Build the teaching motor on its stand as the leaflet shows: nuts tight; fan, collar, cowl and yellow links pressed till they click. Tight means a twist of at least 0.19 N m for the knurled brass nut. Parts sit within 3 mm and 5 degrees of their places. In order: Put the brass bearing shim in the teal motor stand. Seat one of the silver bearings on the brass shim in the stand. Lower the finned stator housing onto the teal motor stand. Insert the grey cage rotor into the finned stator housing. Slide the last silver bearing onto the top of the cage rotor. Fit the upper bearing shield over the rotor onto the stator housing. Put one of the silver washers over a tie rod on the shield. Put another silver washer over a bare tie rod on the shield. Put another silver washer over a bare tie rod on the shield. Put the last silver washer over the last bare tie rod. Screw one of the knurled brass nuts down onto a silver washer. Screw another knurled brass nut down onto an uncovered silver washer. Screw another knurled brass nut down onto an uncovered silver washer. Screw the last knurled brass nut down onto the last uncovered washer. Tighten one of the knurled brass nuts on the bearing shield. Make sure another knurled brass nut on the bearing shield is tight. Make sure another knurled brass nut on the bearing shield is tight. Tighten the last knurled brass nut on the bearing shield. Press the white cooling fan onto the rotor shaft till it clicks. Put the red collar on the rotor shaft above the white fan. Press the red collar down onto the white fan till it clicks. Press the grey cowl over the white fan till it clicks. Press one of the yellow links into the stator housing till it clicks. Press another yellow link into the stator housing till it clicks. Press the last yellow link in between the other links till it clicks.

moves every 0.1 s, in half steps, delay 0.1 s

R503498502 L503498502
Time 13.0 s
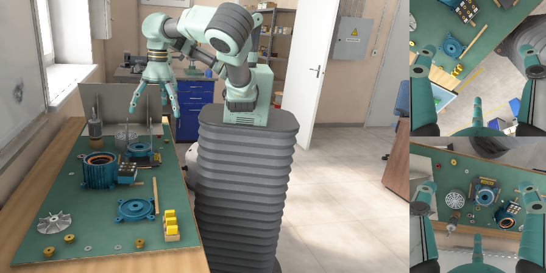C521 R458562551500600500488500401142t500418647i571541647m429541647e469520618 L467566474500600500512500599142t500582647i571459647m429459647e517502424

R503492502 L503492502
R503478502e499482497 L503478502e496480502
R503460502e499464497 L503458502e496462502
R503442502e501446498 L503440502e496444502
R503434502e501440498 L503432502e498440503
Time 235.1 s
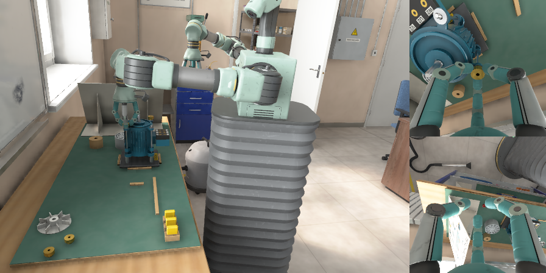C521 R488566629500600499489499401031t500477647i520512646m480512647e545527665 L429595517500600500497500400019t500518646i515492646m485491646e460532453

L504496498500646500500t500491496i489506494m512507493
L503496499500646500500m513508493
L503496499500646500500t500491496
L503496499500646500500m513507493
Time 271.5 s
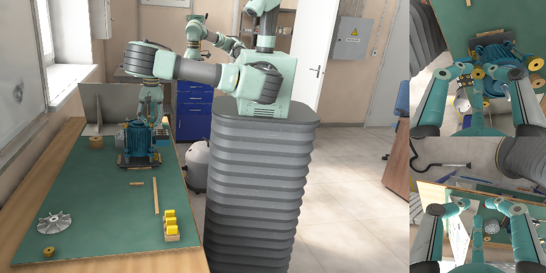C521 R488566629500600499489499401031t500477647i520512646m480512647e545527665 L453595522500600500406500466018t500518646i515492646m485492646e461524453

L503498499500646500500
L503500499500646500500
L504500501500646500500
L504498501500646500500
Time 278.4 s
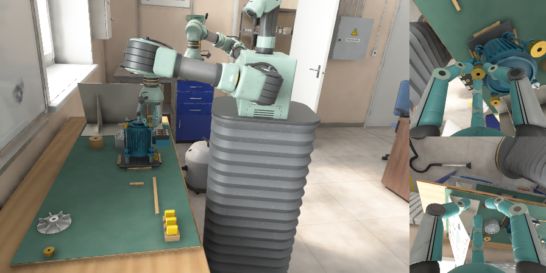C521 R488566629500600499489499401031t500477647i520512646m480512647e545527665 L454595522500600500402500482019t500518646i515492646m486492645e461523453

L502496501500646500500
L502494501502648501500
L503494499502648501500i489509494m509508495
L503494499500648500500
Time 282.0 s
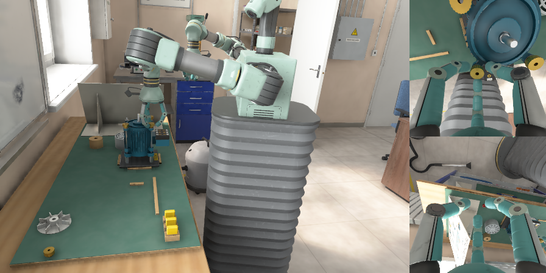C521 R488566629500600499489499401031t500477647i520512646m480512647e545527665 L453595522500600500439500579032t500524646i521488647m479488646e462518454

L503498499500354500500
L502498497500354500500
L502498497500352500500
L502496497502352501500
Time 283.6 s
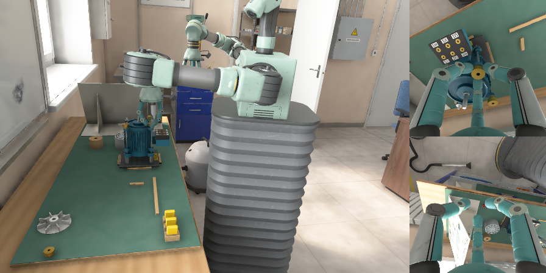C521 R488566629500600499489499401031t500477647i520512646m480512647e545527665 L453595522500600500534500406022t500519647i515491647m483490647e460532452

Lt500492496i490506495m509505495
Lt500488495i487508493m513507493
hold
Li488507493m511507494
L502498497t500493497i492505496m507505496
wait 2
L502498497502514501500m507506496
L502498497502536501500
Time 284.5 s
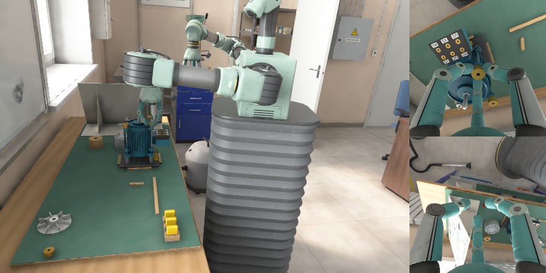C521 R488566629500600499489499401031t500477647i520512646m480512647e545527665 L453595522500600499534500406019t500518646i514492646m484490646e460532452

L502498497500576500500
L502498497500610500500
L501498496500634500500t500492497i493507495m509505496
L501498496500644500500
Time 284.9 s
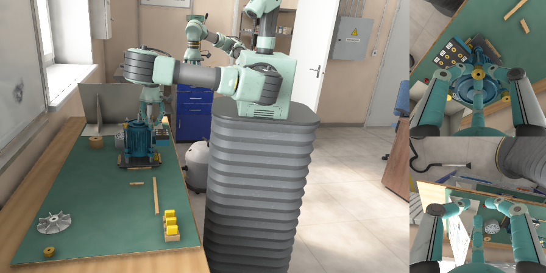C521 R488566629500600499489499401031t500477647i520512646m480512647e545527665 L454595522500600500479500402019t500518646i513491646m483492646e460529452

L499496497500646500500t500491496i492508495m511505495
L501496498500646500500t500491496i490510494m512507494
L501496498500646500500t500490495i489510493
L501498498500646500500
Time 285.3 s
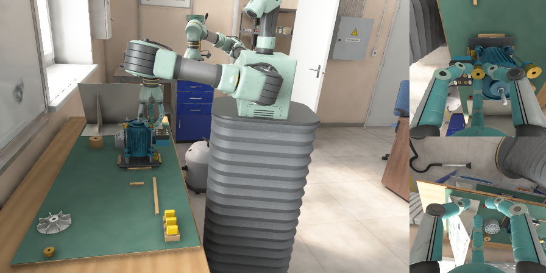C521 R488566629500600499489499401031t500477647i520512646m480512647e545527665 L453595522500600500418500443019t500518646i514491646m484491646e461525453

L501496498500646500500
L501496498500646500500
L503496499502648501500
L503496499502648501500
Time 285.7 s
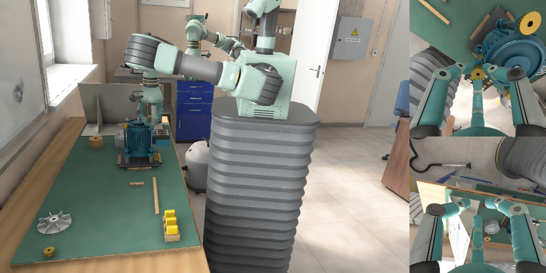C521 R488566629500600499489499401031t500477647i520512646m480512647e545527665 L453595522500600500403501525019t500517646i514491646m484491646e462521454

L503496499502648501500
L503496499500646500500
L503496499500646500500
L503496499500646500500
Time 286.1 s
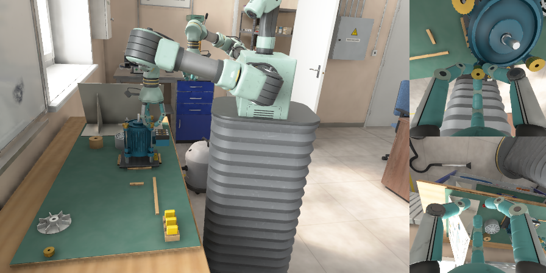C521 R488566629500600499489499401031t500477647i520512646m480512647e545527665 L453595522500600500466500594019t500517646i514491646m485491646e462517455

L504496498500646500500
L504496498500646500500
L504496498500646500500
L504496498500646500500
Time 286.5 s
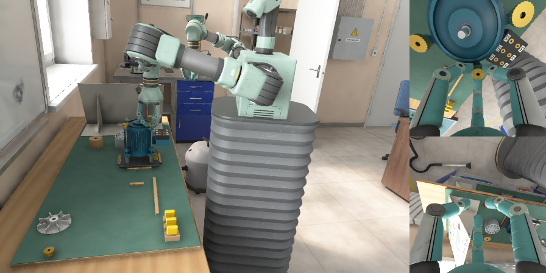C521 R488566629500600499489499401031t500477647i520512646m480512647e545527665 L453595522500600500539500592019t500517646i514491646m485491646e463515455

L504496498500646500500
L504496498500648500500
L504496498500648500500
L504496498500646500500
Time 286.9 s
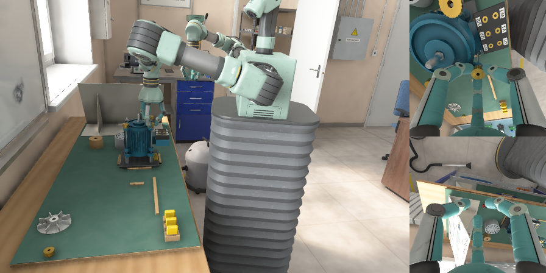C521 R488566629500600499489499401031t500477647i520512646m480512647e545527665 L453595522500600500598500520019t500517646i514491646m485491646e464512456

L504496498500646500500i489511493m511508494
L504496498500640500500t500493497i492508495m509506495
L502496497500614500500t500498499i497503499m503502499
L502496497500578500500t500501500i501500500m499499500
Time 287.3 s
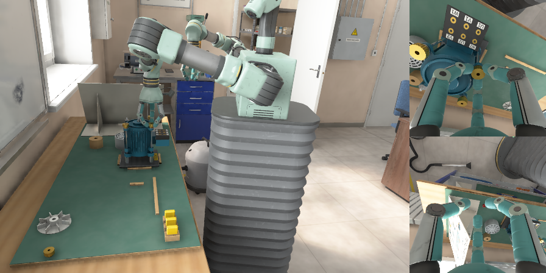C521 R488566629500600499489499401031t500477647i520512646m480512647e545527665 L453595522500600500586500449019t500518646i514491646m484491646e464511457

L502496497500528500500t500502500i502499500m498499500
L502496497500484500500t500503500i503499500m498498500
L502498497500432500500t500503500i503499500m497498500
L502498497500392500500
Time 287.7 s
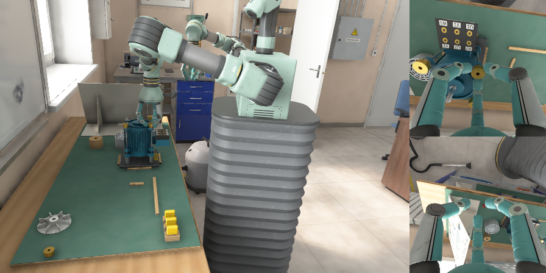C521 R488566629500600499489499401031t500477647i520512646m480512647e545527665 L453595522500600500577500437025t500521646i517490646m482489646e464511457

L502498497500364500500i503498500
L502498497500356500500t500501500
L504498498502354501500t500501500i502499500
L503498499502354501500t500501500
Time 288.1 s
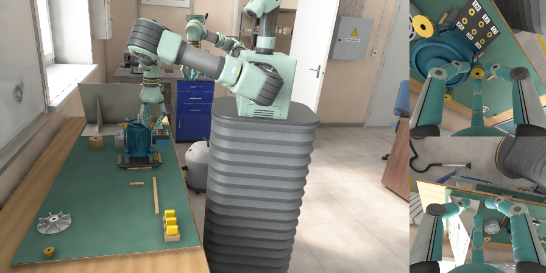C521 R488566629500600499489499401031t500477647i520512646m480512647e545527665 L453595522500600500600500508030t500523646i520488647m480488646e464512456

L503498499502354501500t500501500e497508501
L502498497500354500500
L502498497500354500500
L502498497500354500500
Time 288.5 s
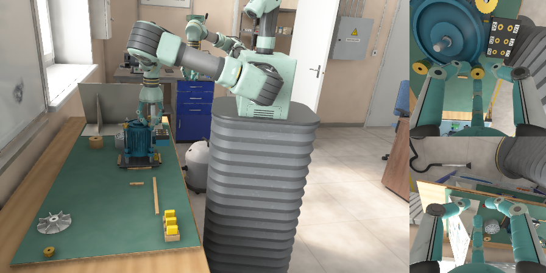C521 R488566629500600499489499401031t500477647i520512646m480512647e545527665 L453595522500600500550500586031t500524646i520488647m480488646e463514456

L502498497500354500500
L501496498502354501500
L502498497500352500500
L504498498500352500500
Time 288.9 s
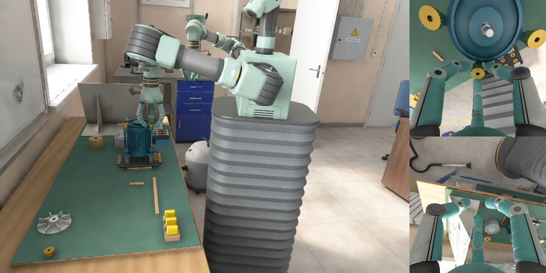C521 R488566629500600499489499401031t500477647i520512646m480512647e545527665 L453595522500600500478500598031t500524646i520488647m480488646e463516455

L504498498500354500500
L503498499500354500500
L501498498500354500500
L502498497500354500500
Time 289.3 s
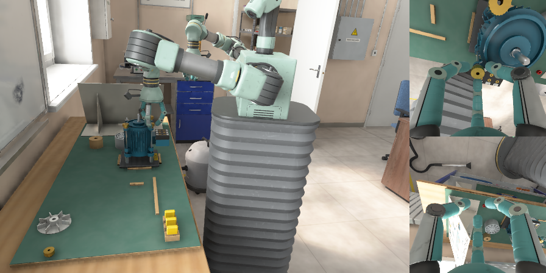C521 R488566629500600499489499401031t500477647i520512646m480512647e545527665 L453595522500600500412500547031t500524646i520488647m480488646e462519454

L502496497500354500500
L504498498500354500500
L501498498500354500500
L501498498500354500500
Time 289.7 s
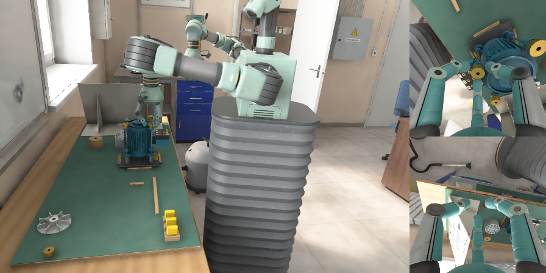C521 R488566629500600499489499401031t500477647i520512646m480512647e545527665 L454595522501600500411500454031t500524646i520488647m480488646e461524453

L501498498500354500500
L502498497500352500500
L504498498500354500500
L502498497499358502500t500497500i497502500m503502500
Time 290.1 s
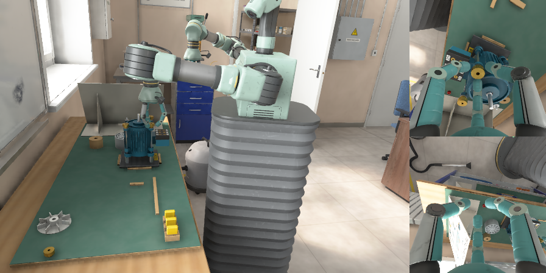C521 R488566629500600499489499401031t500477647i520512646m480512647e545527665 L453595522500600500477500403031t500524646i520488647m480488646e460528452

L504498498500386500500t500496500i496503500
L504498498500420500500t500496500i496503500m503502500
L504498498500458500500t500496500i496503500m503502500
Lt500496500i496502500m503502500
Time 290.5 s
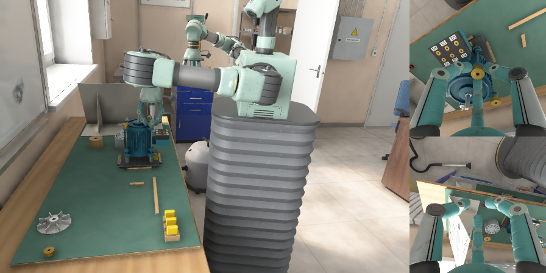C521 R488566629500600499489499401031t500477647i520512646m480512647e545527665 L453595522500600500530500405023t500520646i517491647m483490646e460532452

Lt500499500i499500500m500501500
Lt500496498i494503497m505503497
L501498498502500501500t500492496i489506494m510506494
Lt500490495i486508492m513508493
Li487507493
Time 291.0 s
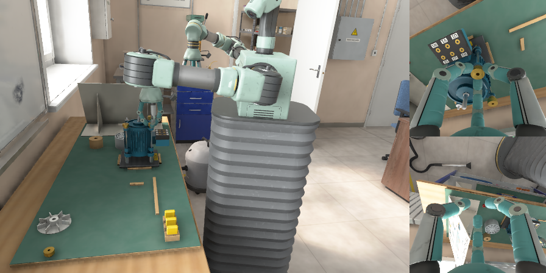C521 R488566629500600499489499401031t500477647i520512646m480512647e545527665 L454595522500600500534500406020t500518646i515492646m484491646e460532452

L501496498500502500500
L501496498500514500500m512506494
L502496497500536500500
L502496497500574500500
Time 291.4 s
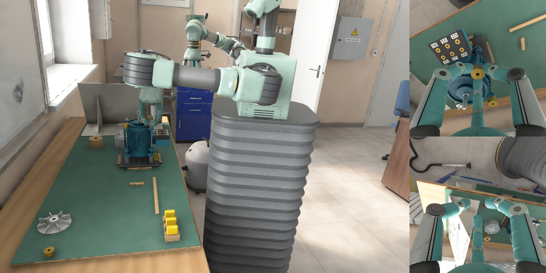C521 R488566629500600499489499401031t500477647i520512646m480512647e545527665 L453595522500600500532500405019t500518646i515492646m485491645e460532452

L502496497500610500500
L503496499500634500500
L503496499500644500500
L504496498500646500500
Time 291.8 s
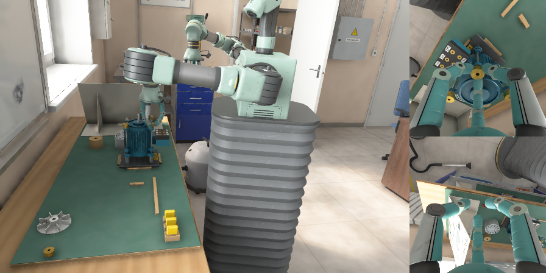C521 R488566629500600499489499401031t500477647i520512646m480512647e545527665 L453595522500600500469500405019t500518646i514491646m484492645e460527452

L504496498502646501500
L504496498502646501500
L504496498500646500500i488509493m513504494
L504496498500648500500
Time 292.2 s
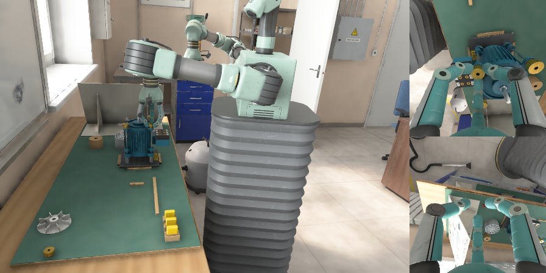C521 R488566629500600499489499401031t500477647i520512646m480512647e545527665 L453596522500600500412500452019t500518646i514491646m484492645e461524453

L504496498500648500500
L504496498500646500500
L504496498500646500500
L504496498500646500500
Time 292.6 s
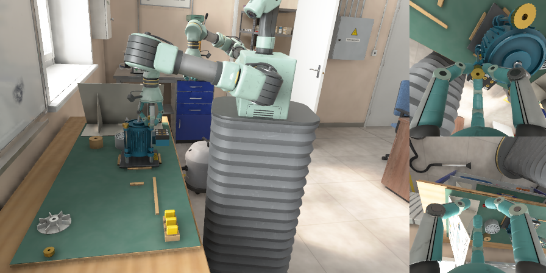C521 R488566629500600499489499401031t500477647i520512646m480512647e545527665 L453596522500600500406500535019t500518646i515492646m485492645e462520454

L502496497500646500500
L504496498502646501500
L504496498502646501500
L504496498500648500500
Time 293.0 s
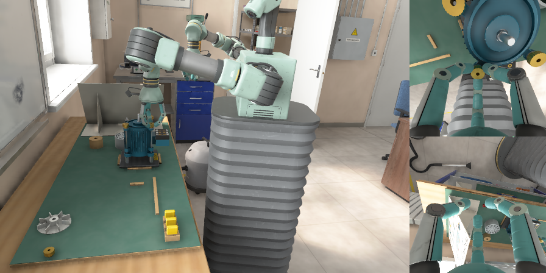C521 R488566629500600499489499401031t500477647i520512646m480512647e545527665 L453596522500600500476500597019t500518646i515492646m485491645e463516455

L502496497500648500500
L502496497500646500500
L502494497500646500500
L504494498500646500500
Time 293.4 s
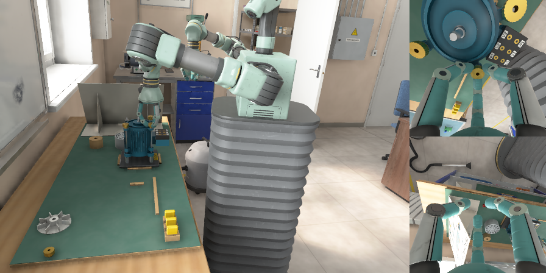C521 R488566629500600499489499401031t500477647i520512646m480512647e545527665 L453596522500600500558500582019t500518646i515492646m485491645e463514455

L504496498500646500500
L504496498500646500500
L502496497500646500500
L502494497500648500500
